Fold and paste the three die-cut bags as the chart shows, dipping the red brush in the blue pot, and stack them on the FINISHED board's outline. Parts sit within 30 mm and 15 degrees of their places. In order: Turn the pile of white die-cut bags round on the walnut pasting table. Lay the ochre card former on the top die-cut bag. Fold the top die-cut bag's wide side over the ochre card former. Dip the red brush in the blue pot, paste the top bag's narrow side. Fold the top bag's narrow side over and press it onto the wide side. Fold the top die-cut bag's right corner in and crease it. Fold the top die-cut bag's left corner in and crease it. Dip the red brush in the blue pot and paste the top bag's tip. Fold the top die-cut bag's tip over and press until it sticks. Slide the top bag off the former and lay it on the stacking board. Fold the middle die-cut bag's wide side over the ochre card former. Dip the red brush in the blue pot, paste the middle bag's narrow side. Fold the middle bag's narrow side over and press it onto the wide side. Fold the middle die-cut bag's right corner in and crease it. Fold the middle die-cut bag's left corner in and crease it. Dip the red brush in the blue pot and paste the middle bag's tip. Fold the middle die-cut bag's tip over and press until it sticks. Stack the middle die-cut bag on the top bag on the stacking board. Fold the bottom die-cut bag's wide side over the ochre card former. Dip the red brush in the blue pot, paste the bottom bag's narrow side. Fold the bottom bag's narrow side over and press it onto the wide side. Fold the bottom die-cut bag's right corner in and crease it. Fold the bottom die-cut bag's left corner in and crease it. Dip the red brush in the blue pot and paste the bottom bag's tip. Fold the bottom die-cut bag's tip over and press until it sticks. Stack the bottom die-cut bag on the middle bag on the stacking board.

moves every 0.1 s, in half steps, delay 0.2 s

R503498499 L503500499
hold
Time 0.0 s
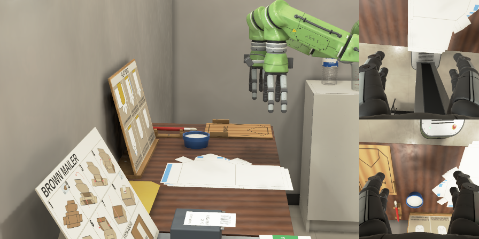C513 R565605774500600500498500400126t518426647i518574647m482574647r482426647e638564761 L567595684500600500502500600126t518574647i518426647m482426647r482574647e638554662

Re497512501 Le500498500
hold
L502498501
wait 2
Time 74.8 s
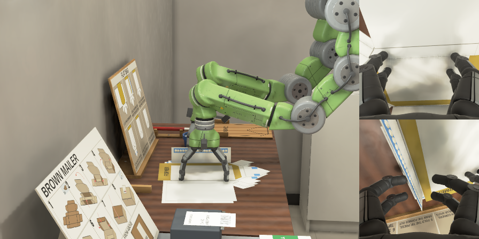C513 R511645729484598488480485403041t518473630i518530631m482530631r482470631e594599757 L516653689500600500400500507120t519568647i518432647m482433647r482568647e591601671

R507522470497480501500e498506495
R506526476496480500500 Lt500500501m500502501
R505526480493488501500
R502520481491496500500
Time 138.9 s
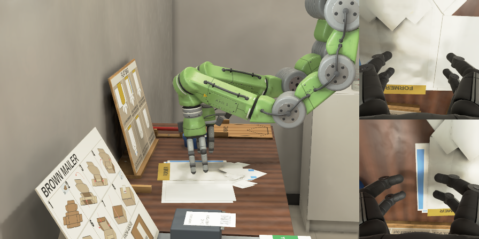C513 R518647736500600498503498400053t518466634i518535635m482535635r482465635e592593757 L511645693512599500503500400104t518560647i518440647m482440647r482560647e576598675

R502504477 L454502514502500496500
R502504472 L455502517
R502504470 L457502518499500497500
R504506471 L459504523500500496500
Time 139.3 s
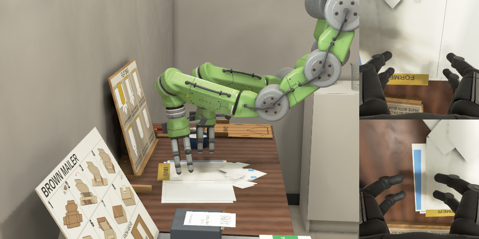C513 R518648734500600498503498400053t518465634i518535635m482535635r482465635e592593756 L500645695516599501502500400104t518560647i518440647m482440647r482560647e564593677

R504504471 L458506529
R502504470 L459508532501500498500
R502504472500500500500 L464506530501500498500
R503502484 L478502519
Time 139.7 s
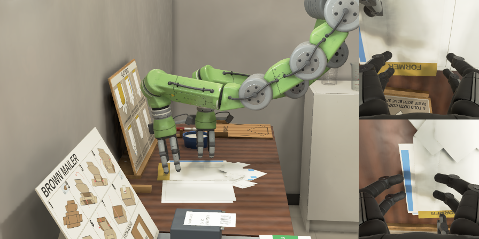C513 R518649728500600498503498400053t518465634i518535635m482535635r482465635e591593754 L490647700519598500502500400104t518560647i518440647m482440647r482560647e553585681

hold
R503498499
hold
L504498500500500500500
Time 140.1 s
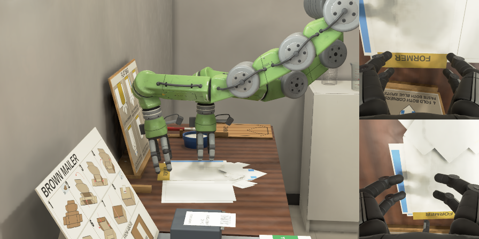C513 R518650724500600499503499400053t518465634i518535635m482535635r482465635e590593753 L485648704521598500502500400104t518560647i518440647m482440647r482560647e546578684

hold
R502510501
R505532502
R505540504500502500500
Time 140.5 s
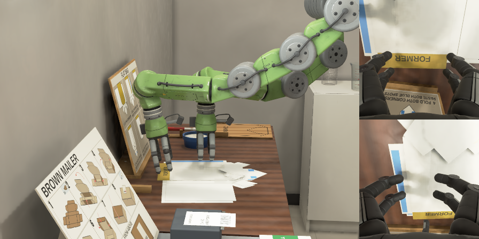C513 R518650724500600498503498400053t518465634i518535635m482535635r482465635e590593753 L485648704521598501502500400104t518560647i518440647m482440647r482560647e546578684

R503532503
R502518501
hold
hold
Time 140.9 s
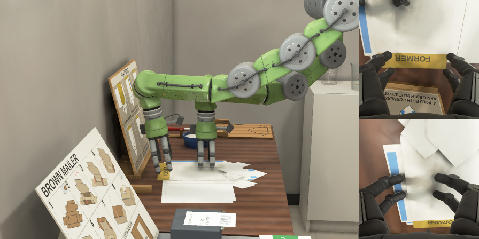C513 R518656724500600498502498400053t518465634i518534634m482534634r482465635e591595753 L485648704521598501502500400104t518560647i518440647m482440647r482560647e546578684

Rm500501501
Ri500501501
R504510502t500505497i500495497m500496497r500505497
R504514502r500505496
R505514502t500504497m500496497
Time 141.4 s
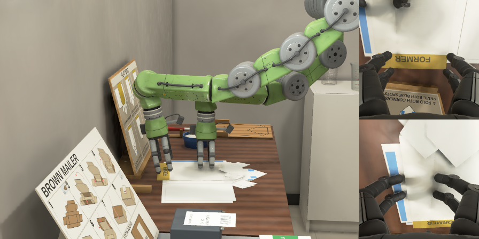C513 R518657724500600498502498400053t518465634i518534634m482534634r482465634e590595753 L485648704521598501502500400104t518560647i518440647m482440647r482560647e546578684

R505510502t500499500i500496499m500496499r500504499
Rt500496502i500495500m500495500r500505500
Rt500498502i500499500m500499500r500501500
Rt500501501i500497499m500497499r500505498
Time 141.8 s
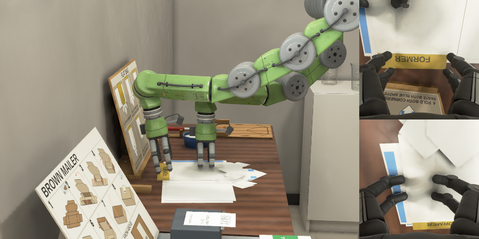C513 R518658724500600498502498400045t518469631i518530630m482530630r482470631e590595753 L485648704521598501502500400104t518560647i518440647m482440647r482560647e546578684

Rt500503500i500495498m500495498r500507497
Rr500506498
Rt500503499i500493498m500493498r500505499
hold
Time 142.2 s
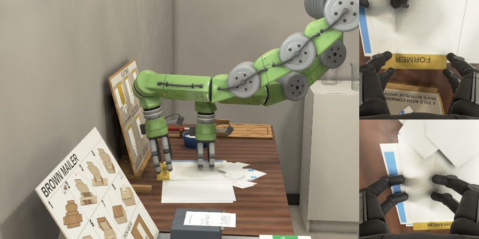C513 R518658724500600498502498400045t518469631i518530630m482530630r482471630e590595753 L485648704521598501502500400104t518560647i518440647m482440647r482560647e546578684

hold
R504504500504500500500 L500498496
R504500500506500501500 L499500493
R504496500507500499500 L498500490
R504494500507500499500i500494499r500507498 L498500490
Rm500495499 L500498491
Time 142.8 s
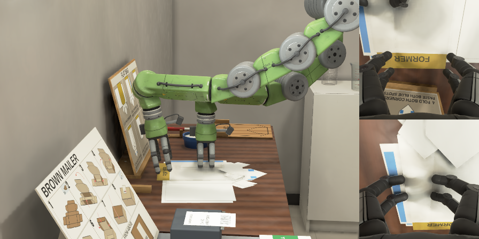C513 R518658724500600501502501400043t518469631i518529630m482529630r482470630e590595753 L485648703521598501502500400104t518560647i518440647m482440647r482560647e546578683

R502496501 L500498489
R502492501 L500500489
R503490499 L500500491
R497492488498500499500 L500500491
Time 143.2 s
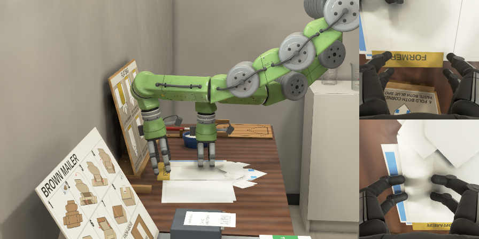C513 R518657724500600504502504400043t518469631i518528630m482528630r482470631e590594752 L484648702521598501502500400104t518560647i518440647m482440647r482560647e546577682

R494498475 L500500491
R490500469501500498500 L500500491
R492500470501502498500 L500500491
R495498482500502496500 L501508494
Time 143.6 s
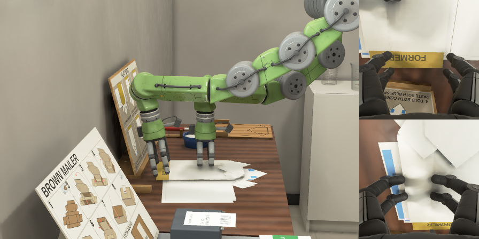C513 R518656722501600503502503400043t518469631i518528630m482528630r482470631e588593751 L483649699521598501502500400104t518560647i518440647m482440647r482560647e545577682

R501500494498500495500 L501514498
L503516499
R504500502499500497500 L504514502
L504512500
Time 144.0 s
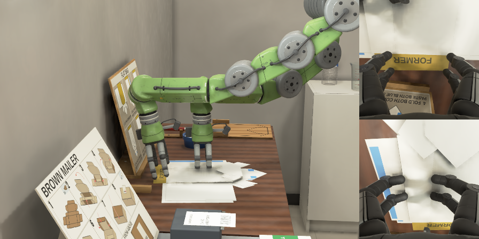C513 R516656717504600503501503400043t518469631i518528630m482528630r482470631e584591748 L482651698521598501502500400104t518560647i518440647m482440647r482560647e544576681

R502498501501500498500 L504508500
hold
hold
hold
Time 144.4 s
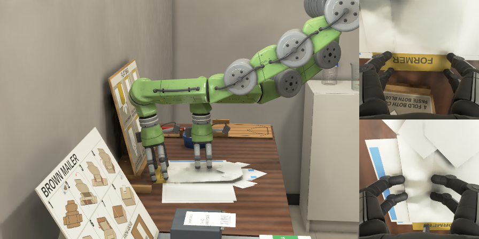C513 R516656717505600502501502400043t518469631i518528630m482528630r482470631e584591748 L482653698520598500502500400104t518560647i518440647m482439646r482561647e543575681

R508500501
R514498502 L505506498
R520498500
R522498499 L507506499m500501501
R539498500
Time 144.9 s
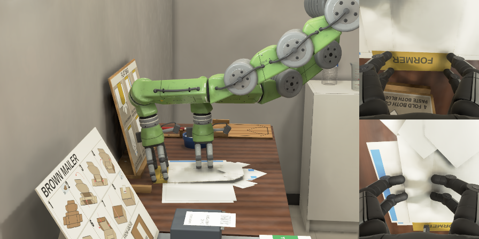C513 R518656718505600502501502400043t518469631i518528630m482528630r482470631e585591748 L482653698520598500502500400104t518560647i518440647m482439646r482561646e543575681

R555498501
R563498502
R565498503e549520518 Lr500498501
R565498503e549518518
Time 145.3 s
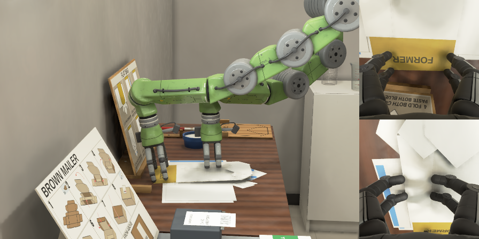C513 R525655718505600502501502400043t518469631i518528630m482528630r482470631e592593750 L482653698520598501502500400104t518560647i518440647m482439647r482561646e543575681

R565498501503498499500e548510520
R564496500e546504519
R565500503e547502523 Le497496501
R564498500500500500500
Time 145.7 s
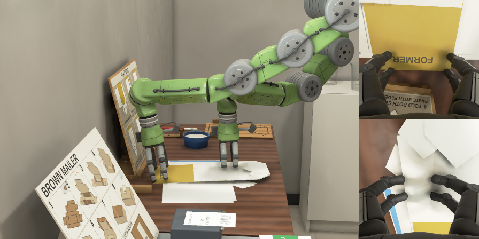C513 R539655718504600503501503400043t518469631i518528630m482528630r482470631e603596755 L482653698520598501502500400104t518560647i518440647m482439647r482561647e543575681

R564498500 Lr500497501
R564498500 Lm500501500r500497500
R565498501
R565498503
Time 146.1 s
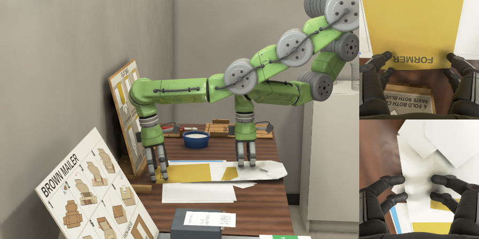C513 R552654718504600503501503400043t518469631i518528630m482528630r482470631e613597760 L482653698520598501502500400104t518560647i518440647m482439647r482561647e543575681

R563498502
R550500501 Lm500502501r500496501
R537500501
R530500501
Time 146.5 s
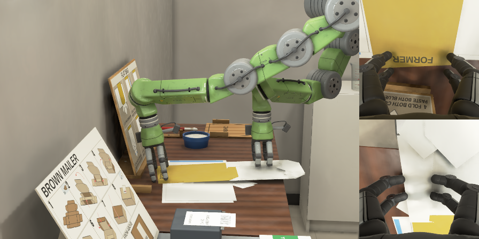C513 R566654718504600503501503400043t518469631i518528630m482528630r482470631e622596766 L482653698520598501502500400104t518560647i518440647m482439646r482561646e543575681

R529500500
R518500499
hold
Lm500503501r500496502
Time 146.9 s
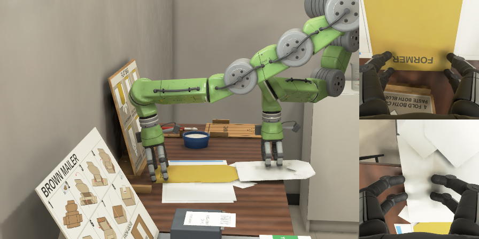C513 R573654719504600503501503400043t518469631i518528630m482528630r482470631e625595770 L482653698520598501502500400104t518560647i518440647m482439647r482561646e543575681

Lm500503500
hold
Lm500503500
hold
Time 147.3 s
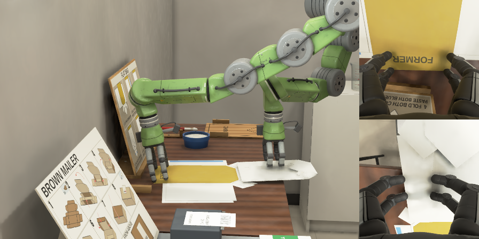C513 R573654719504600503501503400043t518469631i518528630m482528630r482470631e626595770 L482653698520598500502500400104t518560647i518440647m482439647r482561647e543575681

Re503512499 Lr500495501
Re502520501
R498498504 Lt500495500i500504500m500507501r500495500
R490494513 Lt500490500i500510500m500512501r500491500
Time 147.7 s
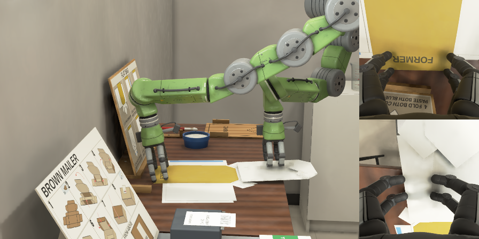C513 R573654719504600503501503400043t518469631i518528630m482528630r482470631e626596770 L482653698520598500502500400104t518560647i518440647m482439646r482561647e543576681

R478492525499502502500 L507500499t500489500i500511500m500513501r500489500
R468490538 L507486499i500511499m500513500r500488500
R464490550 L515478487500498500500t500495500i500511495m500512498r500488500
R472490558501502503500 L533480465501494507500t500497500i500512490m500512492r500488494
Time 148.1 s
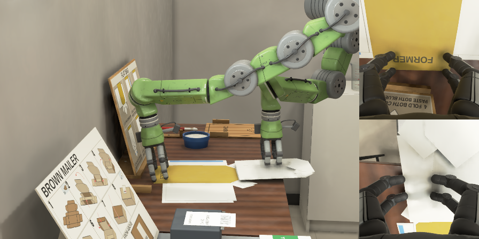C513 R571653721504600503501503400043t518469631i518528630m482528630r482470631e626597770 L482653698520598500502500400087t518551647i518448647m482445647r482556646e544577681

R479494565 L555488446501490512500t500496499i500513485m500513487r500488489
R483496576501502503500e511502500 L567490434502486514500t500494496i500510489m500512487r500487486e598574459
R483496587501504503500 L573488425502482516500t500492492i500504494m500504494r500494492
R482498593 L577488421501482518500t500491488i500502498m500503496r500496494
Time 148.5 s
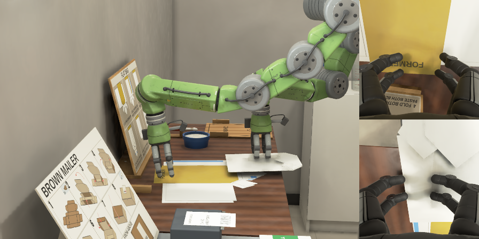C513 R564652732503600502500502400043t518469631i518528630m482528630r482470631e629597770 L486650694517599502505501400068t518547647i518462640m482461642r482541643e555588677

R482500597502502501500 L578490419501482518500t500489490i500500499m500500499r500500499
R482498599501502503500 L577490421499482517500t500489498i500510496m500510495r500490496
R482498599501504503500 L577492421499482517500t500503502i500501500m500501499r500499499
R487498597 L577490421498482519500t500502497m500499500
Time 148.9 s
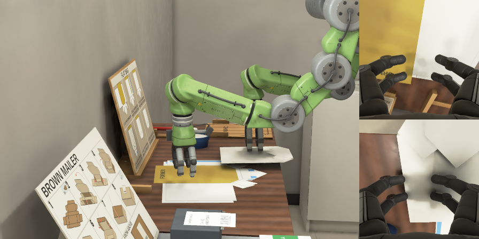C513 R561651750503600502498502400043t518469631i518528630m482528630r482470631e633597767 L501647678503600505517504402050t518535636i518470631m482469632r482531632e577601668

R491496597504504502500e483512484 L577490423496482518500t500500495i500496502
R498494598e482518487 L556492444497488512500t500494497i500508497m500508497r500491497e566510499
R502492597503502503500e478514490 Lt500503502i500499500m500499500r500501500e530498501
R504492589501502503500e478506495 L504498495t500500499r500502501
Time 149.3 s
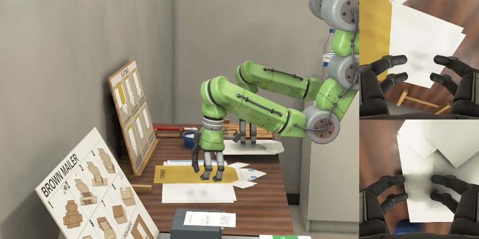C513 R557651774502600501495501400043t518469631i518528630m482528630r482470631e631599763 L518645659487599503531507405045t518532632i518471630m482471630r482530630e599607665

R505496577502502501500e478504499 L500502500m500495502
R504496559e481504503
R505496542503502499500e486502502
R505494524502502501500
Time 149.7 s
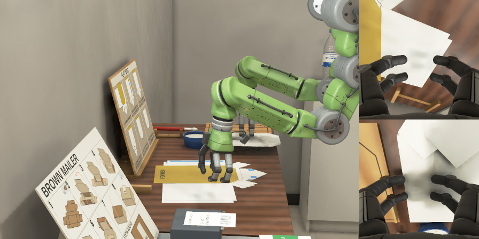C513 R558650792500600501493501400043t518469631i518528630m482528630r482470631e627601761 L521645656485599502532507406043t518531631i518471630m482471630r482529630e603607665

hold
R502500501
hold
hold
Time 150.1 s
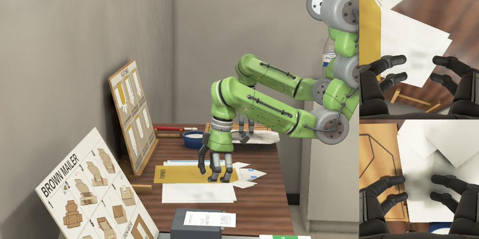C513 R558649798500600501492501400043t518469631i518528630m482528630r482470631e625601762 L521645656485599502532507406043t518530631i518471630m482470631r482530631e603607665

hold
R503498512
R505498528
R505498546500498500500
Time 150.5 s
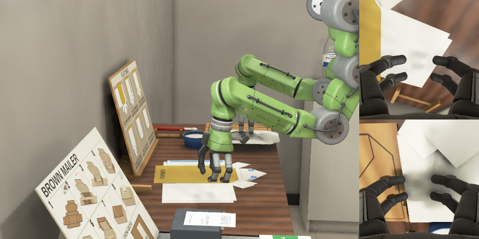C513 R558649799500600502492502400043t518469631i518528630m482528630r482470631e625601762 L521645656485599502532507406043t518530631i518471630m482470631r482530631e603607665

R507500562
R508500580500496500500
R509500592
R505498596502496501500
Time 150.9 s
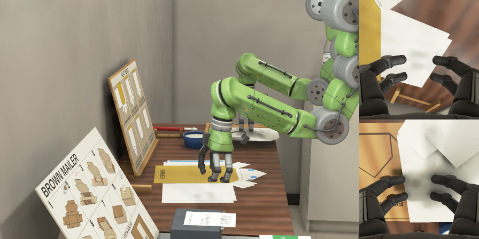C513 R559649810500600501493501400043t518469631i518528630m482528630r482470631e621601764 L521645656485599502532507406043t518530631i518471630m482470631r482530631e603607665

R497498595503496499500
R482498593503496499500
R469498587502496501500
R472500577502496501500
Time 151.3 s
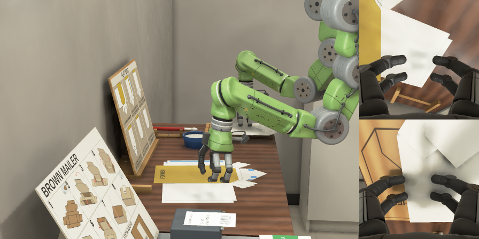C513 R559649830500600501496501400043t518469631i518528630m482528630r482470631e612602773 L521645656485599502532507406043t518530631i518471630m482470631r482530631e603607665

R482504564502496501500
R489504548
R492504532
R497510516
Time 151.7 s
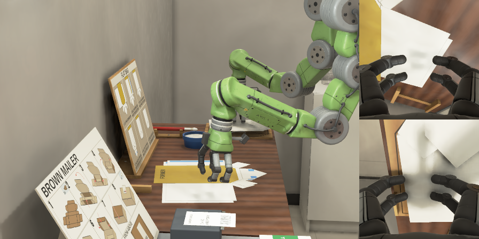C513 R554650846500600501499501400043t518469631i518528630m482528630r482470631e603599785 L521645656485599502532507406043t518530631i518471630m482470631r482530631e603607665

R500518504
R501518498500498500500
R499512497
R501508498500500500500
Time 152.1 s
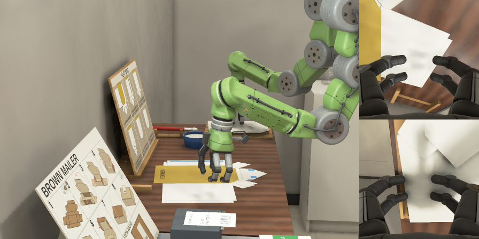C513 R553653849500600501499501400043t518469631i518528630m482528630r482470631e601599789 L521645656485599502532507406043t518530631i518471630m482470631r482530631e603607665

R501504498
R501500498499500502500
hold
hold
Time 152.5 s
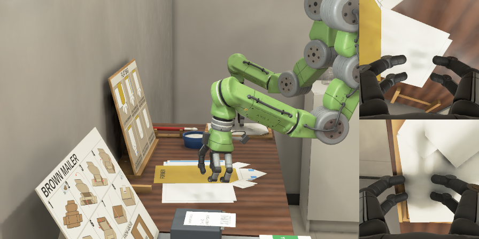C513 R553655849500600501500501400043t518469631i518528630m482528630r482470631e601599789 L521645656485599502532507406043t518530631i518471630m482470631r482530631e603607665

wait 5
R501498498498500499500t500502500i500496500m500496500r500506499
Rt500499506i500502505m500502505r500500504
R501498498498500499500t500495508i500509509m500509509r500493509
Rt500491508i500512509m500511509r500489509
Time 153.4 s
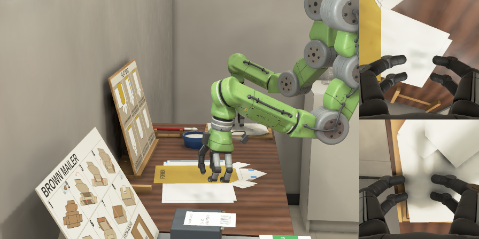C513 R553655849500600500500500400043t518469632i518528631m482528631r482470631e601599789 L521645656485599502532507406043t518530631i518471630m482470631r482530631e603607665

R501500498t500492505i500511507m500511507r500489507
R502502496t500492502i500511505m500510505r500491504
R502504496t500497500i500510504m500509504r500492503
R502504496t500498501i500509503m500508503
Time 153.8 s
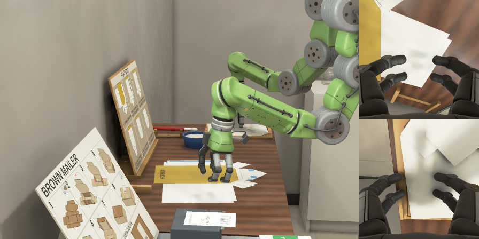C513 R553653849500600499500499400057t518462640i518535639m482535639r482463640e600599790 L521644656485599502532507406043t518530631i518471630m482470631r482530631e603607665

R502502496t500502500m500507502r500495501
R502498496m500506501
R502492496t500501500
R502486496i500503500r500499499
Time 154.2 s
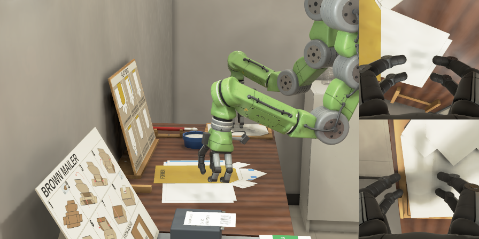C513 R553652849500600499500499400066t518459641i518542643m482542643r482458643e600598790 L521645656485599502532507406043t518530631i518471630m482470631r482530631e603607665

R501474498i500498499m500497499
R501468498i500495499m500495499r500501499
R503476499i500495499m500496499r500502499
R503492499i500497499r500503499
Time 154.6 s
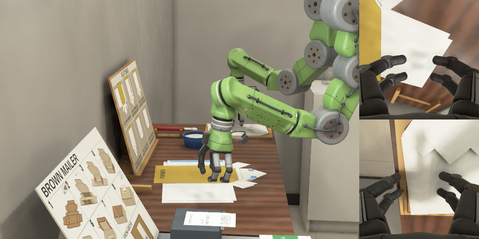C513 R553649849500600499500499400068t518460641i518544643m482544642r482456642e600598790 L521645656485599502532507406043t518530631i518471630m482470631r482530631e603607665

Rm500499499
hold
R499496493500498500500t500497504i500503504m500503504r500498504
R490490463500484500500t500491505i500509505m500509505r500492505
R479484429500470500500t500487504i500513504m500513504r500487504
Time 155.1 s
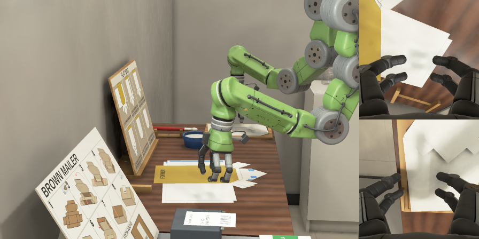C513 R553647849500600499500499400064t518460641i518540642m482540641r482459641e600597790 L521645656485599502532507406043t518530631i518471630m482470631r482530631e603607665

R477482411500462500500t500484502i500516502m500515502r500484502
R478484409500460500500t500484501i500517501m500517501r500483501
R482490409500460500500t500487500i500514500m500514500r500486500
R485494408498462499500t500491500e519510463
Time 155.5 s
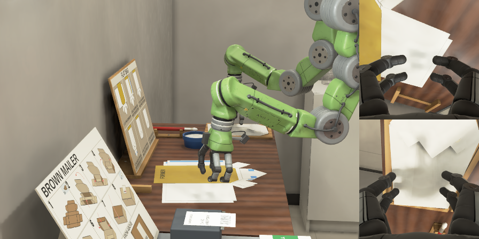C513 R549644837500600500518500402092t518446647i518554647m482554647r482446647e602598783 L521644656485599502532507406043t518530631i518471630m482470631r482530631e603607665

R487496407497462501500e520510465
R491498408497460501500t500499500e524510467
R492500406498460499500m500501500
R492500406498462499500i500501500
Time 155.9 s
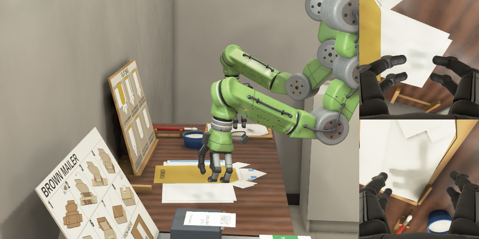C513 R545643817500600500545500411120t518431647i518567647m482567647r482433647e606600774 L521645656485599502532507406043t518530631i518471630m482470631r482530631e603608665

R492500406499462502500
R492500406499462502500
R492502406498462499500
R492500406498460499500
